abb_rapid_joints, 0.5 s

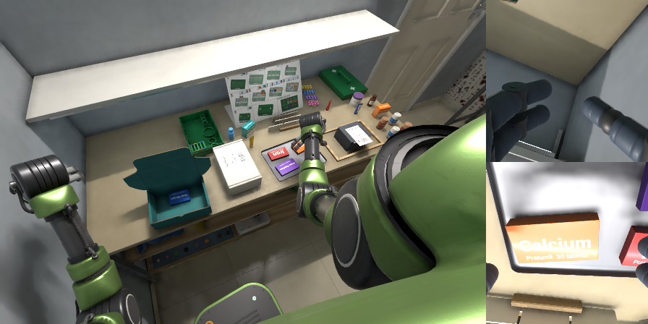R joints 37 25 65 -28 -54 -117, 575 -619 882, 25 -2 -97, -8 100 -5, 112, tips 0 -65 145, 12 64 147, -12 64 147. L joints 0 17 115 -34 -100 -81, 641 267 1123, 64 -9 -76, -12 97 -22, 25, tips 0 21 145, 12 -20 147, -12 -21 147. Torso joints 716. Base. Head -28 55. Camera 98 -36 1710, 50 -27 -82, -47 -89 0
T_ROB_R: MoveAbsJ [36.7,25.2,64.8,-28.3,-53.8,-116.7], vmax, fine, tool0;
T_ROB_R: g_MoveTo 111.7;
T_ROB_R: Set_thumb [0.0,-65.2,145.2];
T_ROB_R: Set_index [11.5,63.6,146.7];
T_ROB_R: Set_middle [-11.5,63.7,146.7];
T_ROB_L: MoveAbsJ [0.0,16.6,115.4,-33.9,-100.3,-80.5], vmax, fine, tool0;
T_ROB_L: g_MoveTo 24.9;
T_ROB_L: Set_thumb [0.0,21.3,145.5];
T_ROB_L: Set_index [11.5,-20.5,147.0];
T_ROB_L: Set_middle [-11.5,-20.9,147.2];
Set_torso [715.5];
Set_base [0.0,0.0,0.0];
Set_head [-27.7,55.1];

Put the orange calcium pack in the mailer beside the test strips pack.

T_ROB_R: MoveAbsJ [37.0,25.6,63.3,-29.0,-51.9,-116.3], vmax, fine, tool0;
T_ROB_R: g_MoveTo 111.9;
T_ROB_R: Set_thumb [0.0,-65.1,145.3];
T_ROB_R: Set_index [11.5,63.9,146.6];
T_ROB_R: Set_middle [-11.5,64.0,146.7];
T_ROB_L: g_MoveTo 25.0;
T_ROB_L: Set_thumb [0.0,20.6,145.7];
T_ROB_L: Set_index [11.5,-21.2,147.8];
T_ROB_L: Set_middle [-11.5,-20.6,147.1];
Set_base [0.0,0.1,0.0];
